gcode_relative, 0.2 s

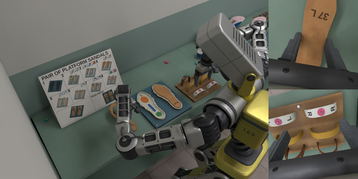R 306 -229 113, 0 -1 -100, 21 98 -1, 95. L 463 246 55, 0 1 -100, 13 99 1, 45. Base. Camera -143 780 1060, 51 -51 -70, -72 -69 -3

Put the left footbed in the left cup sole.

T1 G91 G1 X-5.6 Y15.8 Z-20.5
T2 G91 G1 X-11.2 Y-44.4 Z4.3 A0.1 B0.0 C-0.7 S39.2
